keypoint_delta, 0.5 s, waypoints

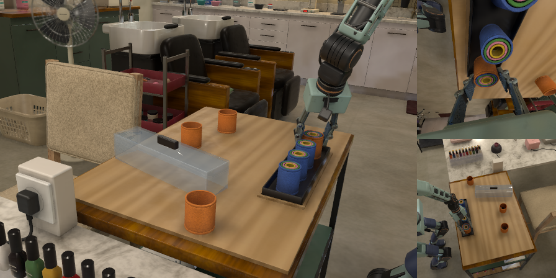R 293 379 980, 1 89 46, -100 1 0, 58. Base. Camera 443, 2 37 93, 100 -4 0

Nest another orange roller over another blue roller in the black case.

R500488500511500500489500500
